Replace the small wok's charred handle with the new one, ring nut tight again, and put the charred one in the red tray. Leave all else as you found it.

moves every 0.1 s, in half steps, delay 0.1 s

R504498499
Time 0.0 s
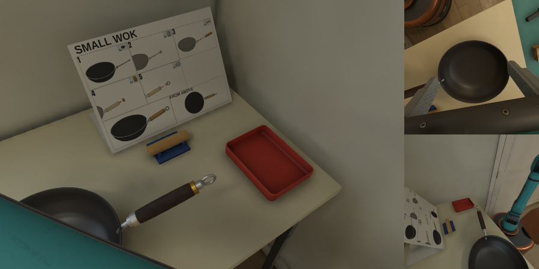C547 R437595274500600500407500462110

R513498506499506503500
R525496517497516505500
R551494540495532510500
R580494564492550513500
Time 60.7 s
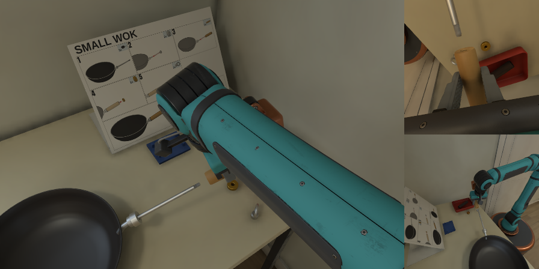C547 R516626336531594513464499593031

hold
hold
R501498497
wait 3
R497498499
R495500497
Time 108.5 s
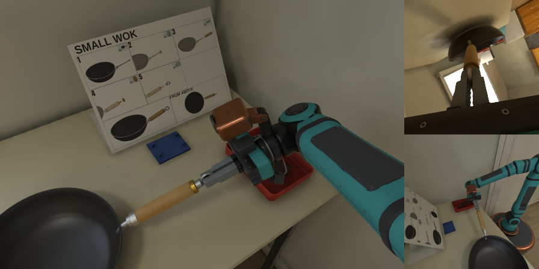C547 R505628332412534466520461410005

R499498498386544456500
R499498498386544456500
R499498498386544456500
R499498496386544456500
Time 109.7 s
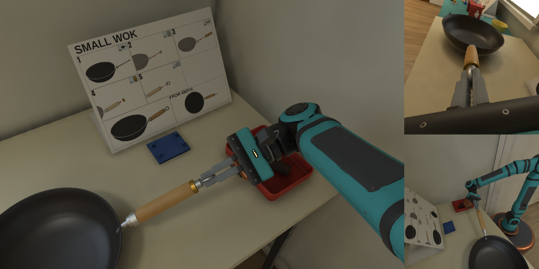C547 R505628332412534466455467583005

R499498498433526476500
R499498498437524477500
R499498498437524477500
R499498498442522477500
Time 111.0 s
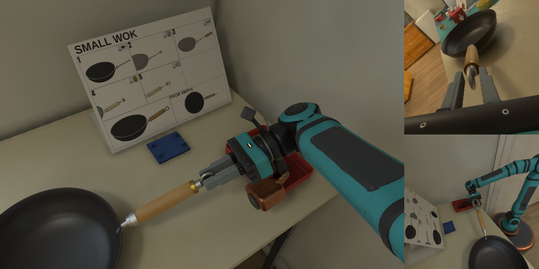C547 R505628332413534465477534591045

hold
hold
R506496500
R516492503
R530482509503500497500
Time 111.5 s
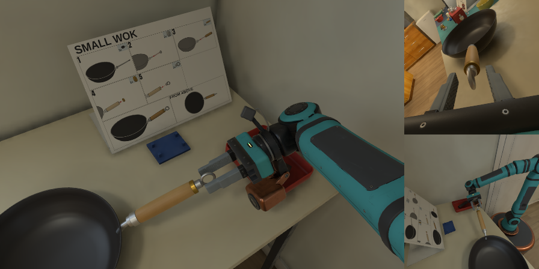C547 R506628332413534465477534591046

R546468516505500490500
R550448517508500480500
R543430515514500466500
R533418510518500454500
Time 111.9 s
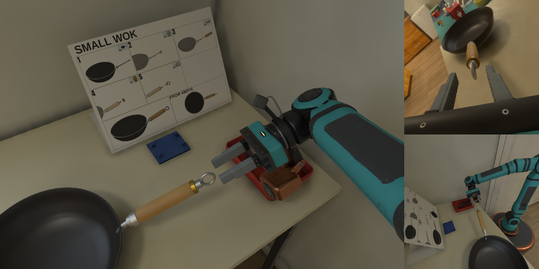C547 R513620335417544467480532593046

R523412507522500444500
R516418505519500449500
R511436503516500461500
R507460502511500475500
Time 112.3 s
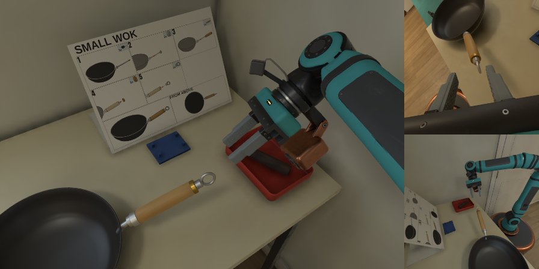C547 R517607337434570474489526596046

R504480499
hold
hold
hold
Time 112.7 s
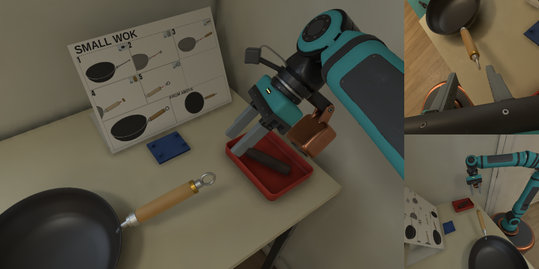C547 R517604337438574475491524597046

hold
hold
hold
hold
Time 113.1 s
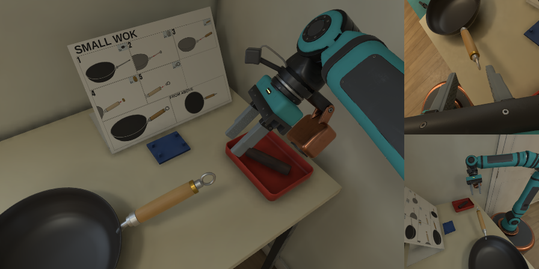C547 R517604337438574475491524597046

hold
hold
hold
hold
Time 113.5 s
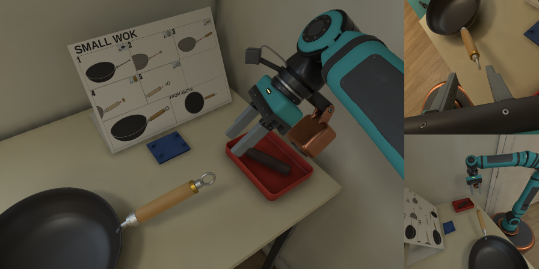C547 R517604337438574475490524597046

done
